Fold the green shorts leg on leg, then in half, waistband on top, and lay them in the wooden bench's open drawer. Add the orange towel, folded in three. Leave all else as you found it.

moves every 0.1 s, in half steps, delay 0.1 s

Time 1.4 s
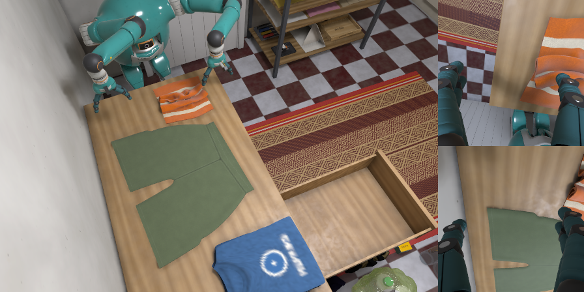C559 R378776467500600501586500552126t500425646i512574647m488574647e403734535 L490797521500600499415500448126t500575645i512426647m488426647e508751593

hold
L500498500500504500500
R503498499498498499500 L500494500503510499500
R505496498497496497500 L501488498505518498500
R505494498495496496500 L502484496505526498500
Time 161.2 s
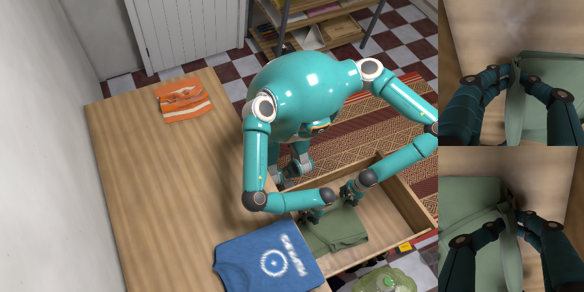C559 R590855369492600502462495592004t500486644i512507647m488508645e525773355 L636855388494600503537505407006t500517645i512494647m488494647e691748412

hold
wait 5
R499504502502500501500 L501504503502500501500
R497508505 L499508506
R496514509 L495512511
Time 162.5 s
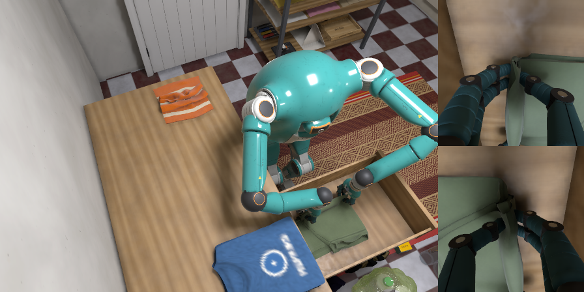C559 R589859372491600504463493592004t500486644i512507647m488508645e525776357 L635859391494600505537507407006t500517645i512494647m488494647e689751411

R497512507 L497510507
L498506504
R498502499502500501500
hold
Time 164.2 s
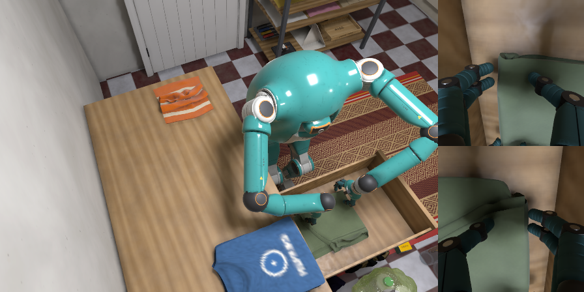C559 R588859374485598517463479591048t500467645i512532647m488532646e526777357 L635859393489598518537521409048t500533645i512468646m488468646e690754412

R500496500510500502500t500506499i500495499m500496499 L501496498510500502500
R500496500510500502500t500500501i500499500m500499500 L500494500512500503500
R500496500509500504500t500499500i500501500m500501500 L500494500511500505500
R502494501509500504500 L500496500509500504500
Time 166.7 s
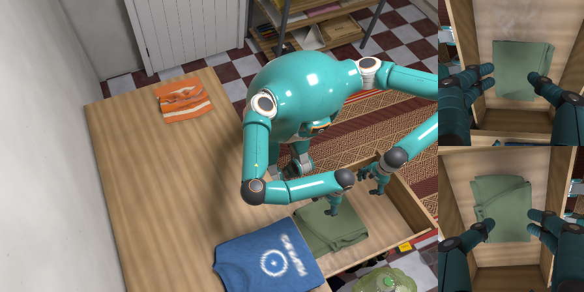C559 R594805363496600498462500592046t500468645i512531646m488531646e523745352 L643805383497600499538500407047t500533645i512468646m488469646e699718427

R507422485492500494500 L515422487491500496500e501458531
R506436487494500495500 L511436490493500497500
R504454491495500497500 L508456493495500497500
R503478495 L506478496
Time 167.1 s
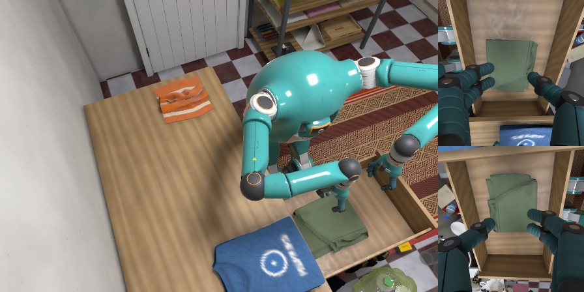C559 R596788359500600492462507592046t500468645i512531646m488531646e522737353 L646788380499600492538493408047t500533645i512468646m488469646e699709434

hold
hold
R500500500
hold
B496500500
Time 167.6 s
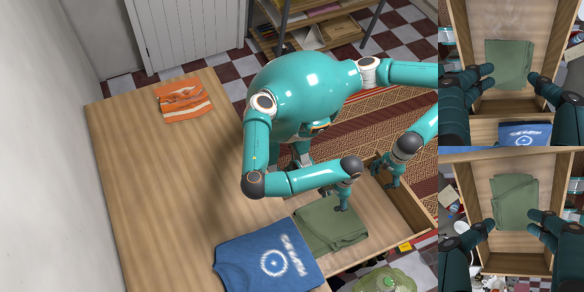C559 R596785359500600491462508592046t500468645i512531646m488531646e523735353 L647785379500600491538491408047t500533645i512468646m488469646e700708435

B490501500
L499498502 B483502500
B476502500
B468502501
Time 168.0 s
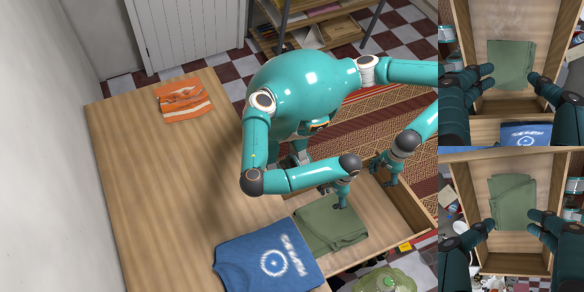C559 R595785362500600491462508592046t500468645i512531646m488531646e522735357 L646785383500600491538492408047t500533645i512468646m488469646e698708438

B462503501
B457504501
B451504500
B446504501
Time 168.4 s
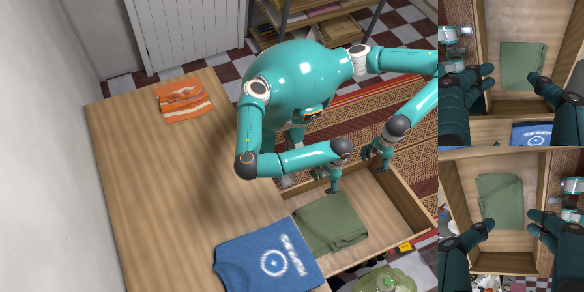C559 R590785378500600491462508592046t500468645i512531646m488531646e517735372 L641785398500600491538492408047t500533645i512468646m488469646e694708454

B442505501
B439506501
B435506501
B433505501
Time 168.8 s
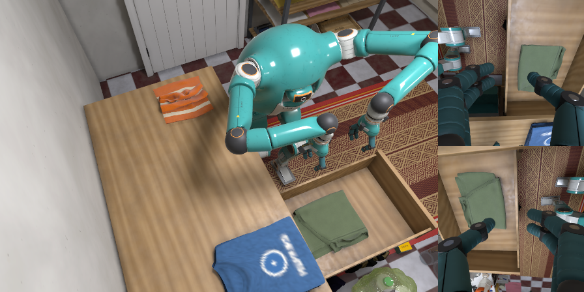C559 R583785403500600491462508592046t500468645i512531646m488531646e510735396 L634785423500600491538491408047t500533645i512468646m488469646e686708479

B431505501
B430506501
B430506501
B430506501
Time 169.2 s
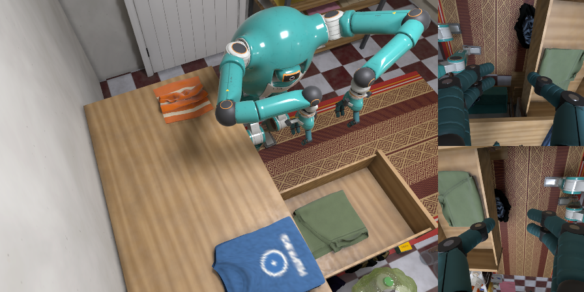C559 R574785432500600491461508592046t500468645i512531646m488531646e501735426 L625785453500600491539491408047t500533645i512468646m488469646e677708509

B431506501
B433506501
B436505501
B440505501
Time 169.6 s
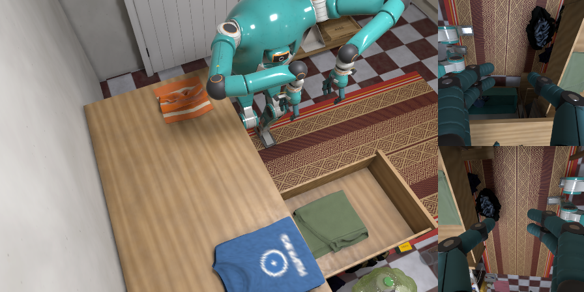C559 R565785462500600491461508592046t500468645i512531646m488531646e492735455 L616785483500600491539491408047t500533645i512468646m488469646e668708539

B444505501
B448504501
B452504501
B458504501
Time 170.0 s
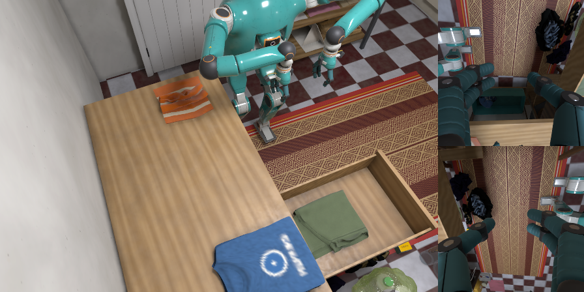C559 R558785486500600491461508592046t500468645i512531646m488531646e485735479 L609785507500600491539491408047t500533645i512468646m488469646e660708563

B465503501
B471502500
B477502500
B484501500
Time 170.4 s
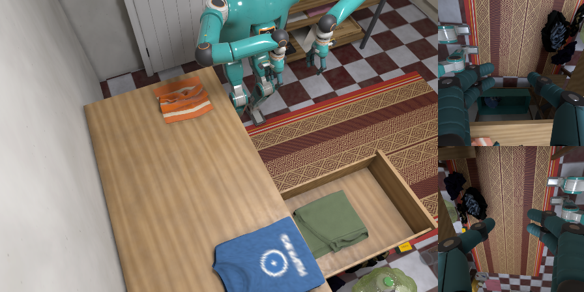C559 R553785502500600491461509591046t500468645i512531646m488531646e480735495 L604785523500600490539491408047t500533645i512468646m488469646e655708579

B492501500
B497499500
B497495500
B492490500
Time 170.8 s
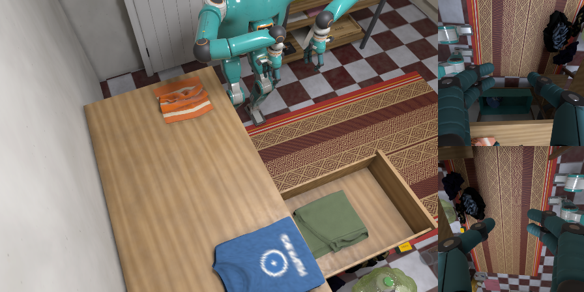C559 R552785506500600491461509591046t500468645i512531646m488531646e479735499 L602785527500600491539491408047t500533645i512468646m488469646e654708584

L495498502 B486485501
B482480501
B478476500
B475472500
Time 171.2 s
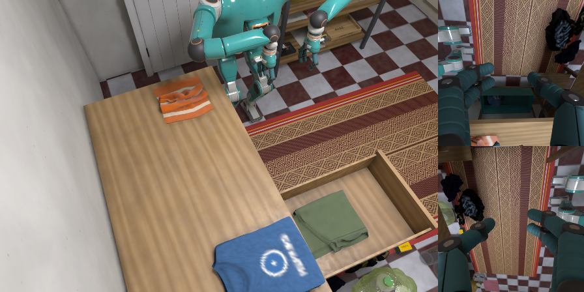C559 R544785508500600491460508591046t500468645i512531646m488531646e471735501 L595785530500600491540491409047t500533645i512468646m488469646e646708586

B473469501
B471467501
B469465500
B469464500
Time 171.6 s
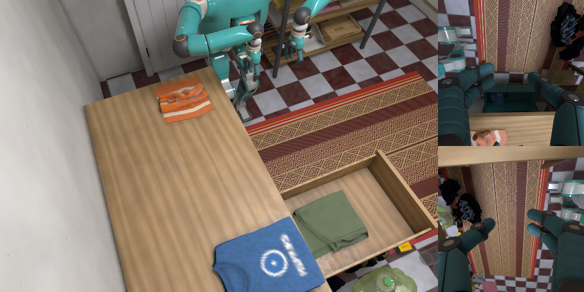C559 R527785514500600491460508591046t500468645i512531646m488531646e454735507 L578785535500600491540491409047t500533645i512468646m488469646e629708592

B469465501
B470466501
B472467501
B474470500
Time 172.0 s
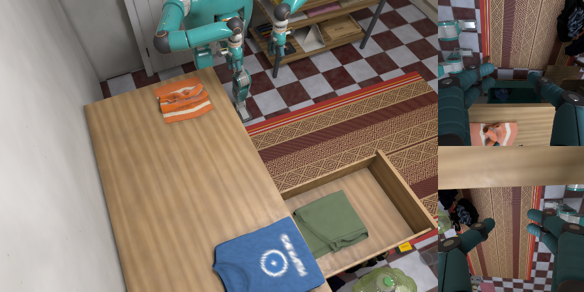C559 R508785521500600491460508591046t500468645i512531646m488531646e435735513 L558785542500600491540491409047t500533645i512468646m488469646e609708599

B476473500
B480477501
B484481501
B488486500
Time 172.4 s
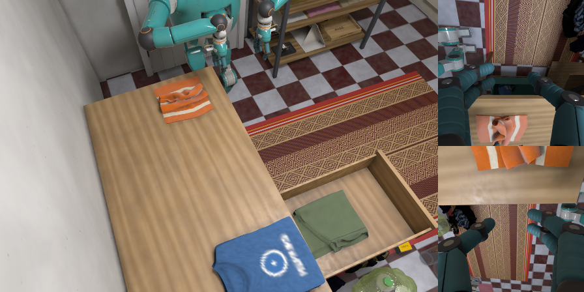C559 R492785526500600491460509591046t500468645i512531646m488531646e419735518 L542785547500600491540491409047t500533645i512468646m488469646e594708604

B493492500
hold
B500499500
hold
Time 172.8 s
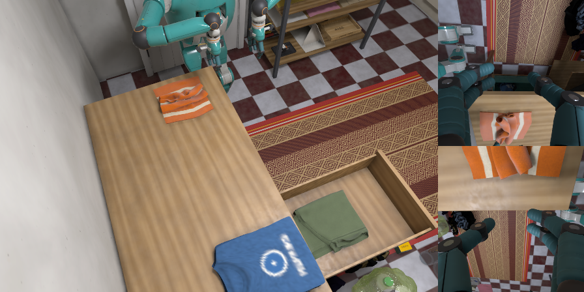C559 R487785528500600491460509591046t500468645i512531646m488531646e414735520 L537785549500600491540491409047t500533645i512468646m488469646e589708606

B500497500
B500496500
B500495500
B500494500
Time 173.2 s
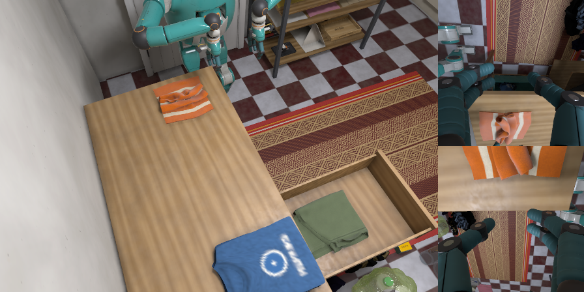C559 R486785527500600491460508591046t500468645i512531646m488531646e413735519 L537785548500600491540491409047t500533645i512468646m488469646e588708605

B501493500
B501493500
B501492500
B501491500
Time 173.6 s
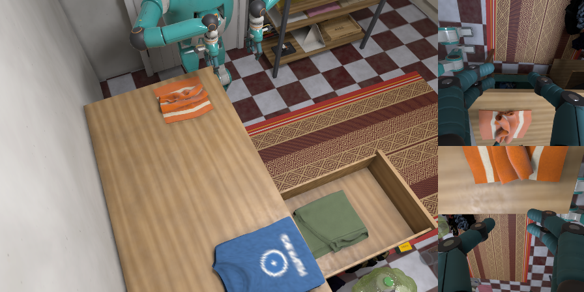C559 R484785525500600491460508591046t500468645i512531646m488531646e411735518 L534785547500600491540491409047t500533645i512468646m488469646e586708604

B501491500
B501491500
B501490500
B502490500
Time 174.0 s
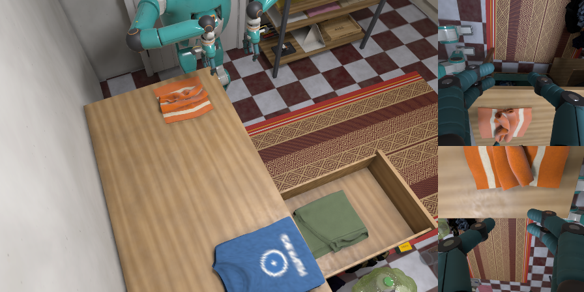C559 R480785523500600491460508591046t500468645i512531646m488531646e407735516 L531785545500600491540491409047t500533645i512468646m488469646e582708602

B502490500
B501489500
B501489500
B501490500
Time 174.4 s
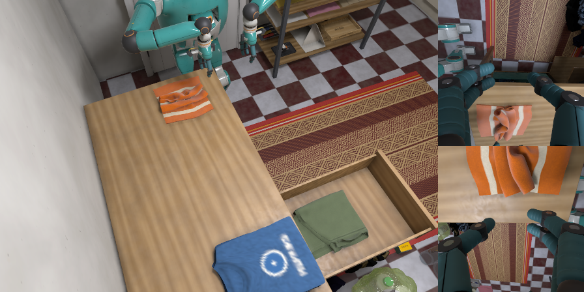C559 R477785521500600491460508591046t500468645i512531646m488531646e403735513 L527785542500600491540491409047t500533645i512468646m488469646e578708599

B501491500
B501491500
B502491500
B502492500
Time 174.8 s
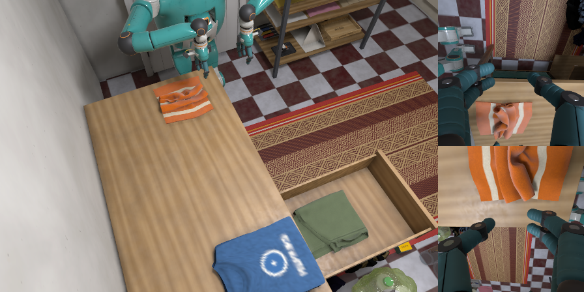C559 R473785519500600491460508591046t500468645i512531646m488531646e400735511 L523785540500600491540491409047t500533645i512468646m488469646e574708597

B501493500
B500493500
B500494500
B501495500
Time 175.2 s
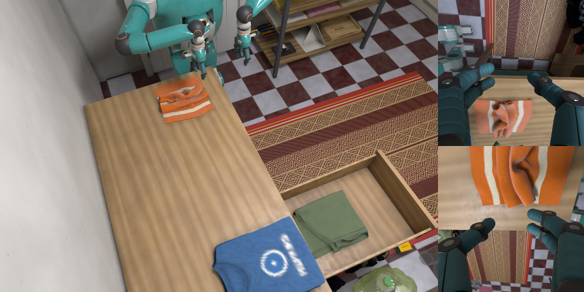C559 R470785517500600491460508591046t500468645i512531646m488531646e397735510 L520785539500600491540491409047t500533645i512468646m488469646e571708595

B501496500
B501497500
hold
hold
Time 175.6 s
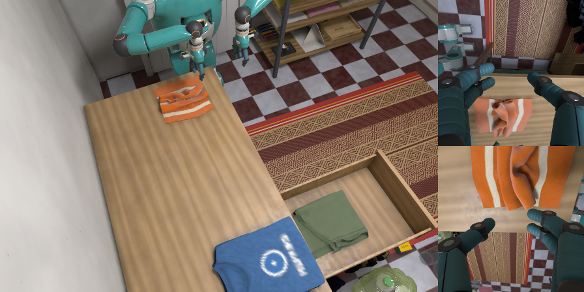C559 R468785516500600491460508591046t500468645i512531646m488531646e395735509 L519785538500600491540491409047t500533645i512468646m488469646e570708594

hold
hold
hold
hold
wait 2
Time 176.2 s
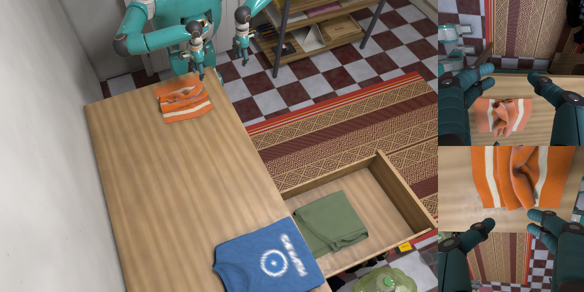C559 R468785516500600491460508591046t500468645i512531646m488531646e395735508 L519785538500600491540491409047t500533645i512468646m488469646e570708594

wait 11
B500497500
B499492500
B498487499
B498481499
B497476499
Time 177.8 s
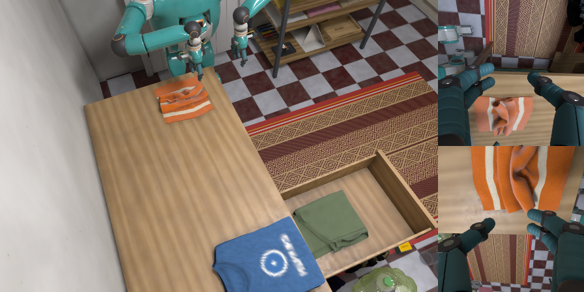C559 R465785515500600491460508591046t500468645i512531646m488531646e392735508 L516785537500600491540491409047t500533645i512468646m488469646e567708593

B497472499
B496469499
B496467499
B496465498
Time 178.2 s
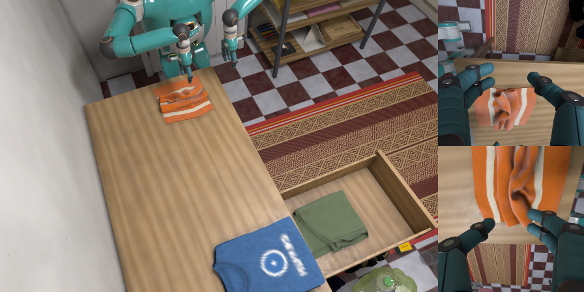C559 R453785512500600491460508591046t500468645i512531646m488531646e380735504 L504785533500600491540491409047t500533645i512468646m488469646e555708590

B496465498
B496466499
B496468499
B496470499
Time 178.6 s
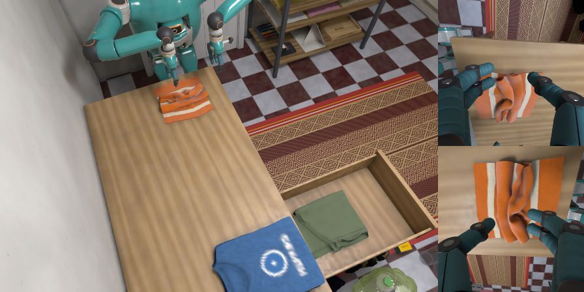C559 R437785507500600491461508592046t500468645i512531646m488531646e364735500 L488785528500600491539491408047t500533645i512468646m488469646e540708585

B497474499
B497478499
B498483499
B499489499
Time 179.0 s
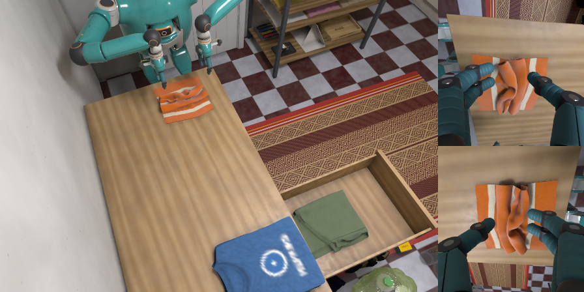C559 R425785504500600491461508592046t500468645i512531646m488531646e352735497 L476785525500600491539491408047t500533645i512468646m488469646e528708581

B499495500
hold
hold
hold
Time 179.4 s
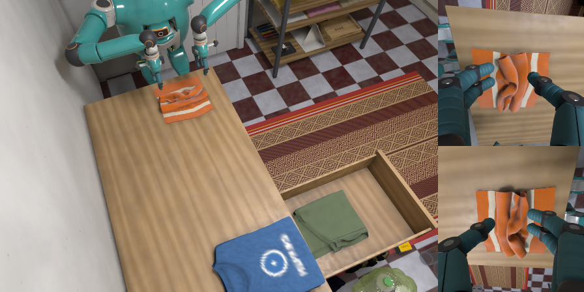C559 R422785503500600491461508592046t500468645i512531646m488531646e349735497 L473785524500600491539491408047t500533645i512468646m488469646e525708580

hold
R499502497t500498500i500501500m500501500 L499502497t500501500i500499500m500499500
R506508487502500501500i500502500m500502500 L502508486502500501500t500502500m500498500
R510518474504500500500t500498500 L505518469504500500500
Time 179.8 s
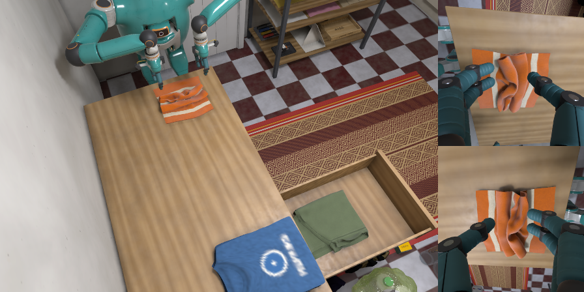C559 R423785503500600491461508592046t500468645i512531646m488531646e349735497 L473785524500600491539491408047t500533645i512468646m488469646e525709580

R517532459506500501500 L509532451506500501500t500501500i500499500
R521540446508502502500 L510540439508502502500
R523542440508502502500 L511542433508502502500
R522542442508500502500 L509542432508500502500
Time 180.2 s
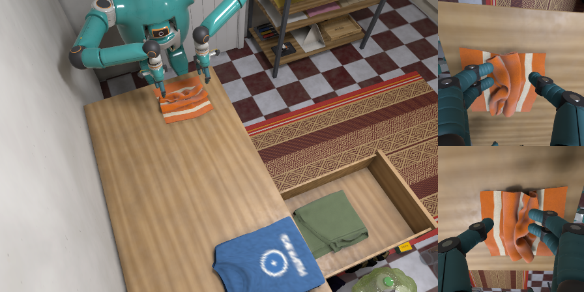C559 R426791495499600496462503592049t500466645i512532646m488532646e352740496 L475791514499600496538496408050t500534645i512468646m488467646e522714572

R522540442509500500500 L511542433508500502500
R521540444507502499500 L510540434508502502500
R518534456504502500500 L507534446506502501500
R512524468502500501500 L506524463
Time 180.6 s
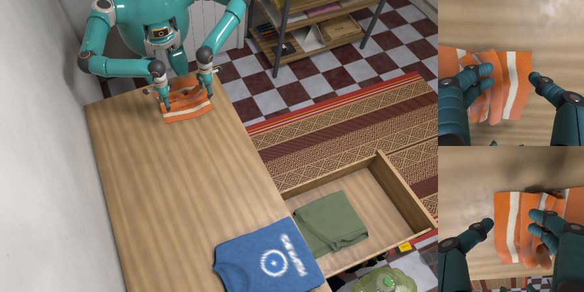C559 R431801482498600503462496593049t500466645i512532646m488533646e359746495 L477801499498600503538504407050t500534645i512467646m488467646e515723560

R508512484 L504510482500500500500
R502502496500500500500
L500500500
hold
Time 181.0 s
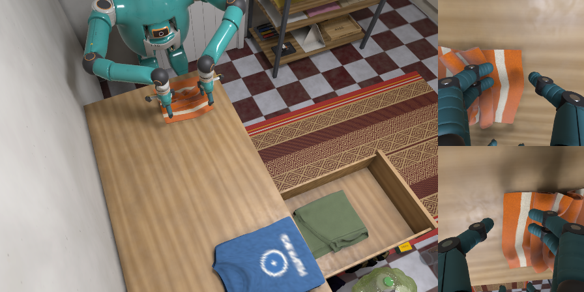C559 R433804478498600505462495593049t500466645i512532646m488533646e362747495 L478804495498600505537506407050t500534645i512467646m488467646e511727557

R500502500t500503500i500498500m500497500 L500502500t500497500i500503500m500503500
R500508500t500506500i500496500m500496500 L500508500t500494499i500504499m500504499
R500516500t500502500i500498500m500498500 L500516500t500498500i500502500m500502500
R499526502t500507498i500494499m500495499 L500526500498500499500t500493499i500505499m500505499
